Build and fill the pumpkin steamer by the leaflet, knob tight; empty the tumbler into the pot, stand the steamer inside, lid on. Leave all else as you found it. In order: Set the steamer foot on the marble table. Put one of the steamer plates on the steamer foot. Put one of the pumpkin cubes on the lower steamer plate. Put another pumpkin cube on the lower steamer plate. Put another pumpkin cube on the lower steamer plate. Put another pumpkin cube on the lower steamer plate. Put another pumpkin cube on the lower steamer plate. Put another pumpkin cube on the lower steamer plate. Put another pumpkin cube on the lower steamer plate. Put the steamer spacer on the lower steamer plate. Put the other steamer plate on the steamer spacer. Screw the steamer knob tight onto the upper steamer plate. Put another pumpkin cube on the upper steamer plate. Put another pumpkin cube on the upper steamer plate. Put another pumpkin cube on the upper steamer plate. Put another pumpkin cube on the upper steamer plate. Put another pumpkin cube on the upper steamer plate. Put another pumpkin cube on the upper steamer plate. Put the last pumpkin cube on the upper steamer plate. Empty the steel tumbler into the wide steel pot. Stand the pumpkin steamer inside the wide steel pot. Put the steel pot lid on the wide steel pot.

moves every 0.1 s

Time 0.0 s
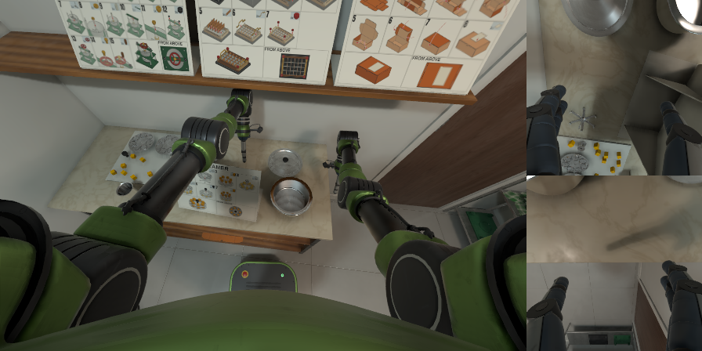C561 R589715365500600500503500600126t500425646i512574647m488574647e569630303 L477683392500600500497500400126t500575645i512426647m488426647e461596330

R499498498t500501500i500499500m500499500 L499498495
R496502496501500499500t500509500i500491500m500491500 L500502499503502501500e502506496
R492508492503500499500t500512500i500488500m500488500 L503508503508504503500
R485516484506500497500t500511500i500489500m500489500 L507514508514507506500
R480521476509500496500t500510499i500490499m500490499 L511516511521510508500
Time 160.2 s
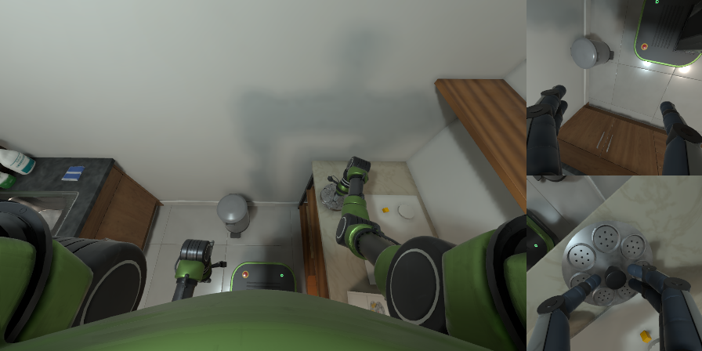C561 R598730351510598518547480586036t500473645i512527646m488527647e569646280 L441717268492596528504528404126t500575645i512426647m488426647e438636187

R502499498499426500500
R502499498499426500500
R503499499499426500500
R503499500500426499500
R502499500500426499500
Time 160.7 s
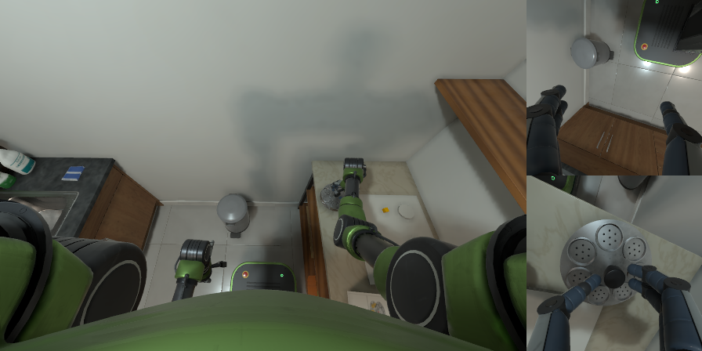C561 R598730352492598518458480588036t500473645i512527646m488527647e567647279 L441717268492596528504528404126t500575645i512426647m488426647e438636187

R502499500500427499500
R501499501500432499500
R501499501500441499500
R501499501500460499500
hold
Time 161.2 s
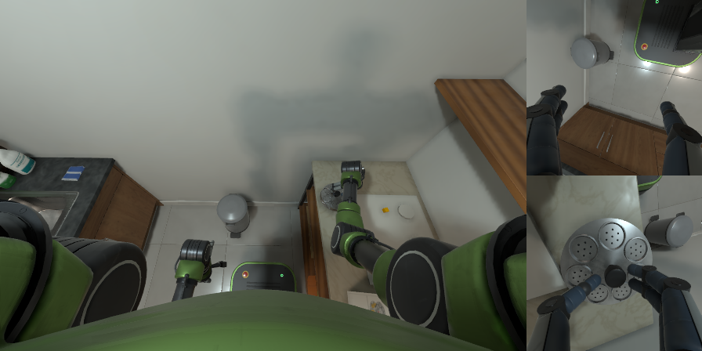C561 R599730352480598503403480512036t500473645i512527646m488527647e565650274 L441717268492596528504528404126t500575645i512426647m488426647e438636187

hold
hold
hold
hold
R499500498t500505500i500495500m500494499
hold
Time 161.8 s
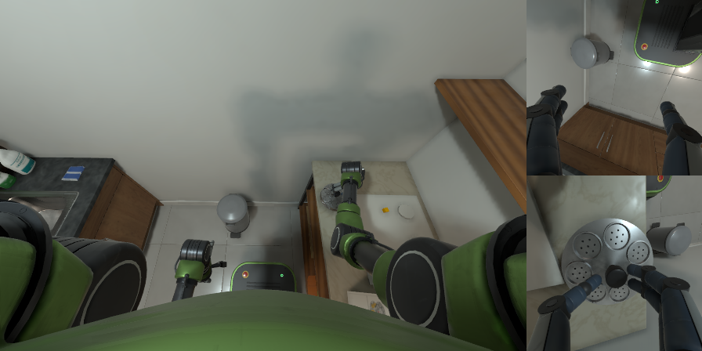C561 R599730352481598502402481506032t500475645i512524646m488525647e565650274 L441717268492596528504528404126t500575645i512426647m488426647e438636187

R500501498
R500501498500502500500t500505500i500495500m500496500
R500501498500517500500t500505500m500496500
R499500497500534500500i500495500m500501500
R499500496500552500500t500504499i500497499m500497499
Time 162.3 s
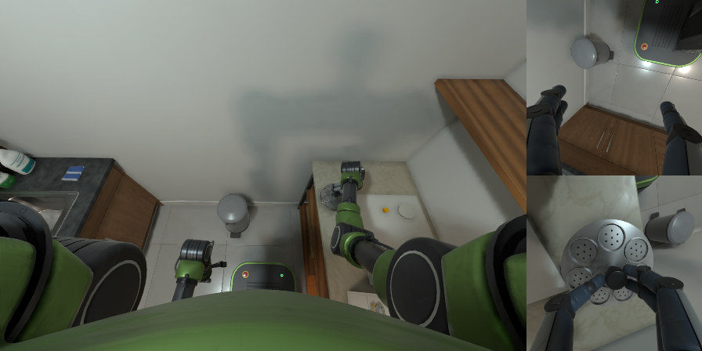C561 R599730352481598506406480527023t500480646i512520647m488521646e565649274 L441717268492596528504528404126t500575645i512426647m488426647e438636187

R498501496500564500500t500513494i500490496m500489496
R497502496500571500500t500523489i500483493m500482494
R497502496499573500500i500483493
R497501497499574500500t500523489i500481493m500482494
R496501498499574500500m500482493
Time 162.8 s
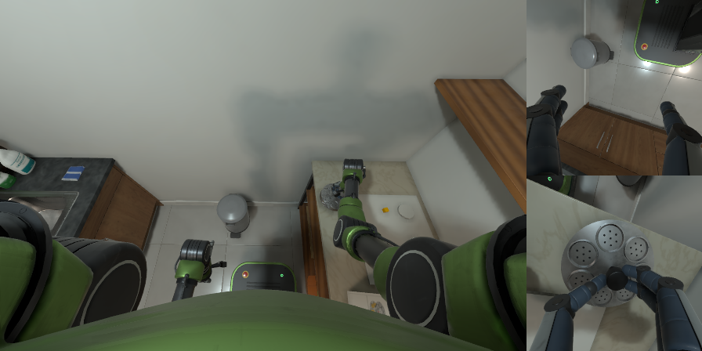C561 R598731351495598520472480594019t500482644i512519646m488519646e567647279 L441717268492596528504528404126t500575645i512426647m488426647e438636187

R496501499499574500500
R496501499499574501500
R496501500499574501500
R497501501500574501500
R497501501500574501500
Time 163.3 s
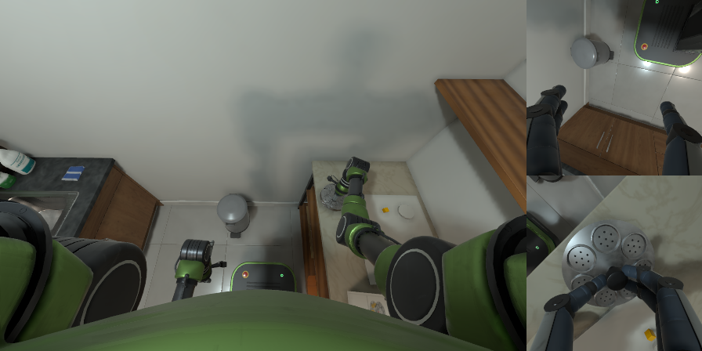C561 R597731351515598514567480572019t500482644i512519646m488519646e569646281 L441717268492596528504528404126t500575645i512426647m488426647e438636187

R498501502501574501500
R498501502501574501500
R499501503501575501500
R500501503501575501500
R501501503501575501500
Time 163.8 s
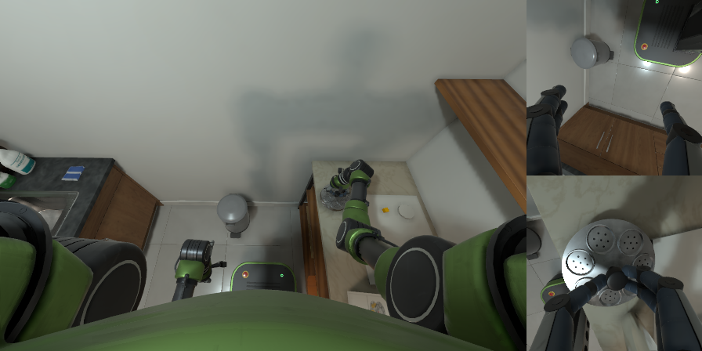C561 R597731352519598494595480478019t500482644i512519646m488519646e569648277 L441717268492596528504528404126t500575645i512426647m488426647e438636187

R501501502501575500500
R502501502501575500500
R502501501502574500500
R503501501502573499500
R503501500502568499500
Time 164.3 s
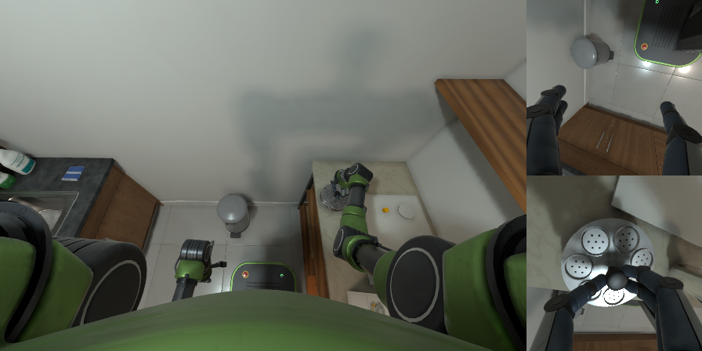C561 R598731353506598481538480410019t500482644i512519646m488519646e567650271 L441717268492596528504528404126t500575645i512426647m488426647e438636187

R503501500502559499500
R502501500502540499500
R501501500501522499500
hold
hold
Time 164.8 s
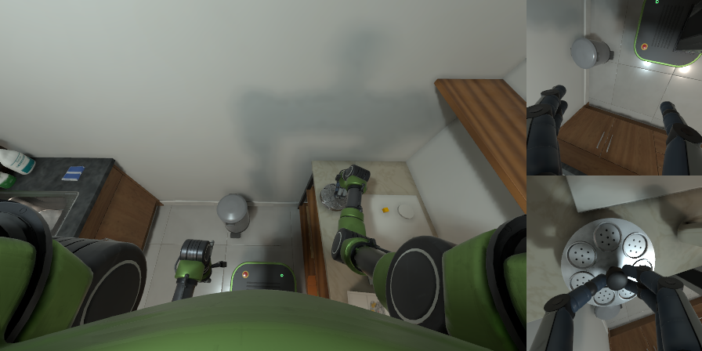C561 R598731353496598481485480403019t500483644i512519646m488519646e565651270 L441717268492596528504528404126t500575645i512426647m488426647e438636187

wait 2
Rt500511496i500490497m500490497
R500500500t500499500i500499500m500499500
Rt500499500i500501500m500501500
R500499500t500498500i500502500m500503500
Rt500497500i500504500m500504500
R500498500501497499500t500495500i500505500m500505500
R499498500501484500500t500494501i500505500
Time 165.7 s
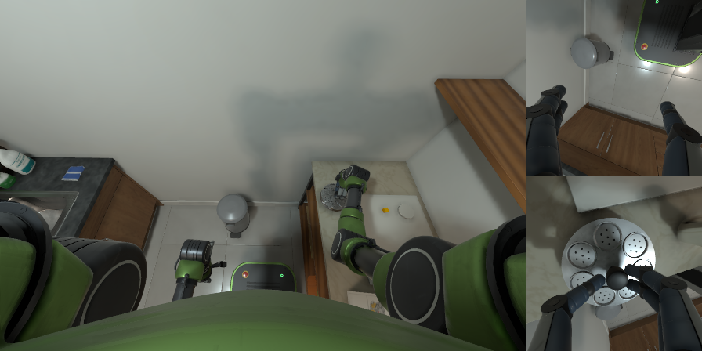C561 R598731353496598481485481403028t500478644i512524646m488524646e565651269 L441717268492596528504528404126t500575645i512426647m488426647e438636187

R498498499500467500500t500495501
R497498498500450500500i500501500
R496498499500439500500
R496498499501432500500
R496498499501430501500
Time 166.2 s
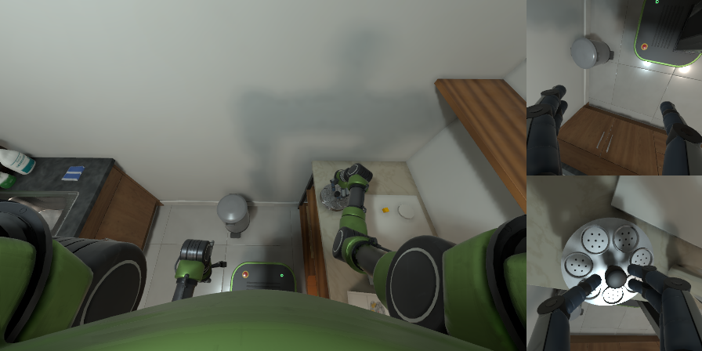C561 R597730353509598482548480414036t500473645i512526646m488526646e566650271 L441717268492596528504528404126t500575645i512426647m488426647e438636187

R497498498501429501500
R497498497500429501500
R498498497500429501500
R498499496500429501500t500499500
R499499496500429501500
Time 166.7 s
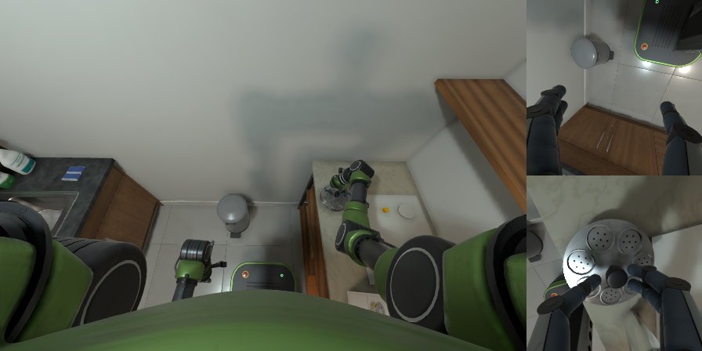C561 R597730352520598499598480495036t500473645i512526646m488526646e569648276 L441717268492596528504528404126t500575645i512426647m488426647e438636187

R500499496500429501500
R500499496499430500500
R501499497499430500500
R501499497499430500500
R502499497499429500500
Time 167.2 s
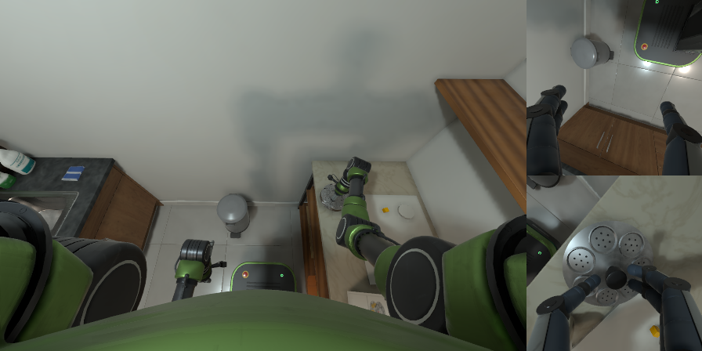C561 R597730351514598515565480573037t500472645i512526646m488526646e569647280 L441717268492596528504528404126t500575645i512426647m488426647e438636187

R502499497499429500500
R502499498499429500500
R502499499499429500500
R503499499499429500500
R503499500500429499500
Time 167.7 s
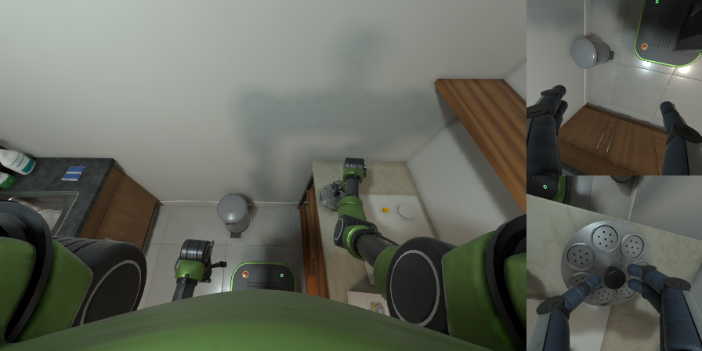C561 R598730351493598518463480591037t500472645i512526646m488526646e567647279 L441717268492596528504528404126t500575645i512426647m488426647e438636187

R502499500500430499500
R502499501500435499500
R501499500500444499500
R501499500500462499500
hold
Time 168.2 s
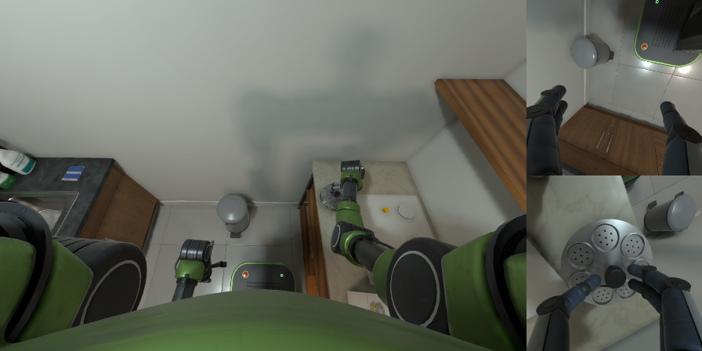C561 R599730352482598507407481532037t500472645i512526646m488526646e565649275 L441717268492596528504528404126t500575645i512426647m488426647e438636187

hold
hold
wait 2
R500500499t500504500i500496500m500496500
R501501498
Rt500504500i500496500
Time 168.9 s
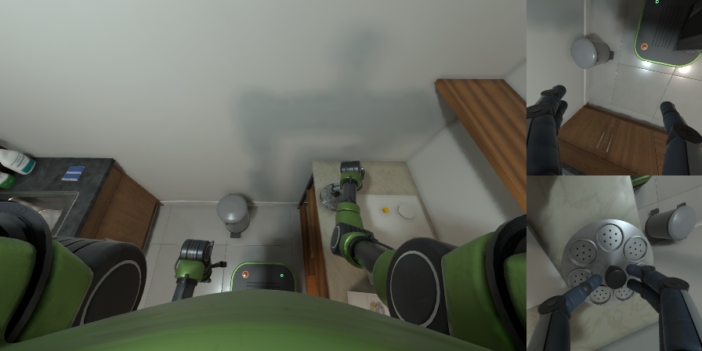C561 R599730352482598506405481526032t500475645i512524646m488524646e565650274 L441717268492596528504528404126t500575645i512426647m488426647e438636187

R500501499500502500500t500504500i500496500m500496500
R499501498500516500500t500504500i500496500
R499500498500532500500t500504500i500496500m500496500
R498500497500549500500t500504500i500501500m500502500
R498501497500560500500t500499500i500501500m500501500
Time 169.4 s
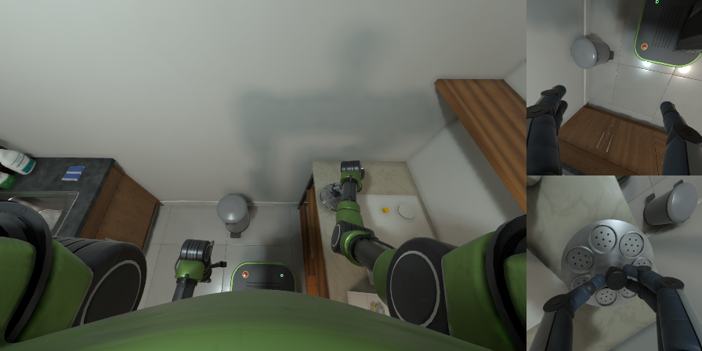C561 R599731351484598511417481552024t500480645i512520646m488521646e565649276 L441717268492596528504528404126t500575645i512426647m488426647e438636187

R498502497500566501500t500511496i500491498m500491498
R497503497500569501500t500523490i500481494m500481494
R497502497499569500500t500530484i500475490m500476490
R496502498499570500500
R496503499499570501500t500528485i500475489m500477490
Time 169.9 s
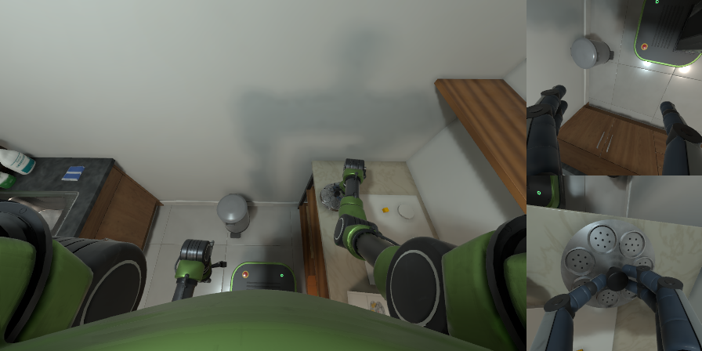C561 R598732351500598520494480598019t500483644i512519646m488519646e568647280 L441717268492596528504528404126t500575645i512426647m488426647e438636187

R496503500500570501500
R496503501500570501500
R497503501500570501500
R497502502500569501500
R498503502500567501500
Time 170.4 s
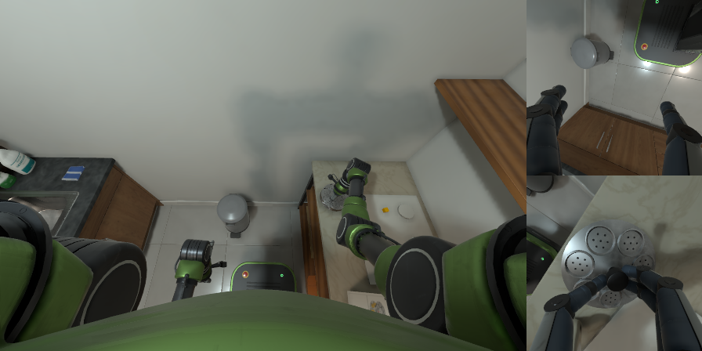C561 R597732351517598512578480559019t500483644i512519646m488519646e570647280 L441717268492596528504528404126t500575645i512426647m488426647e438636187

R498503502500565501500
R499503502501562501500
R500503502501559501500
R500502502501556501500
R501502502501554500500
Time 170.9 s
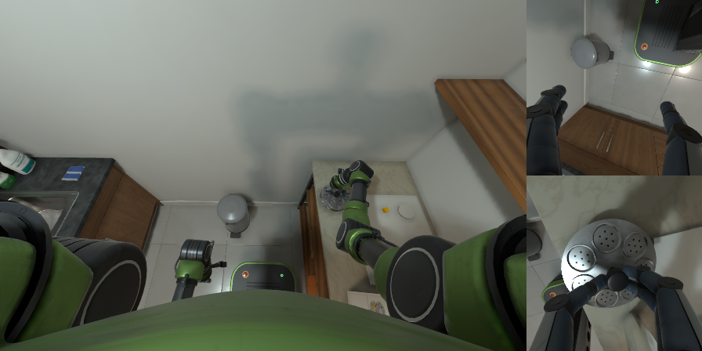C561 R597732352519598495596480479019t500483643i512519646m488519646e569648276 L441717268492596528504528404126t500575645i512426647m488426647e438636187

R501503502501552500500
R501503502501551500500
R502502501501549500500
R502503501501548500500
R502503500501544499500
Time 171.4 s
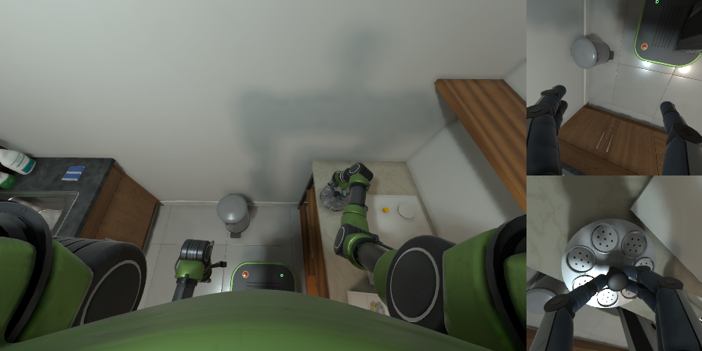C561 R597732353511598483560480422019t500483643i512519646m488519646e568650273 L441717268492596528504528404126t500575645i512426647m488426647e438636187

R502502500501532499500t500527486m500476490
hold
hold
hold
hold
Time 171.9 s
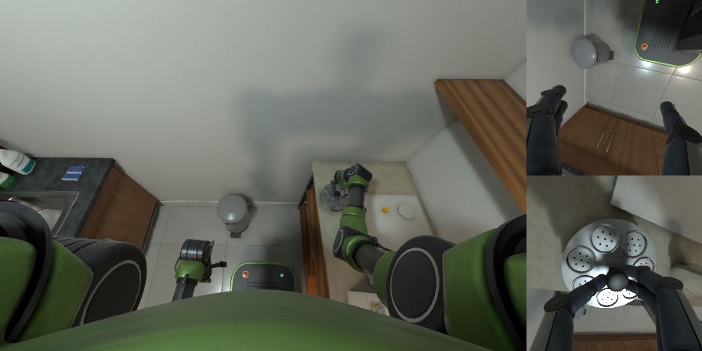C561 R597732353506598481536480409019t500483643i512519646m488519646e567650271 L441717268492596528504528404126t500575645i512426647m488426647e438636187

hold
R500503500500515499500
R501504500500530499500
R501504500501541499500
R502504499501543499500
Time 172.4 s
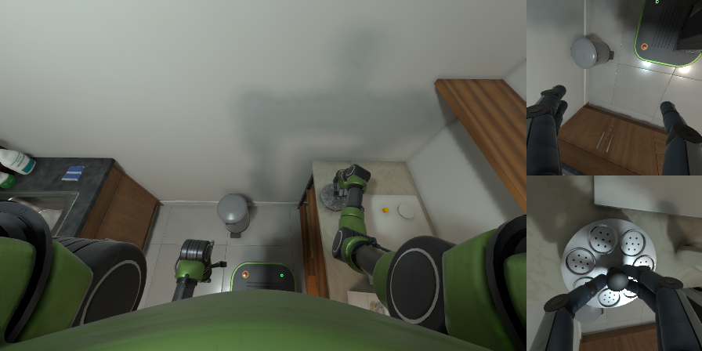C561 R597732353500598480507480402019t500483643i512519646m488519646e566651271 L441717268492596528504528404126t500575645i512426647m488426647e439636187

R502504499501532499500
Rt500526487
hold
R501504499
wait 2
Rt500514495i500487496m500487496
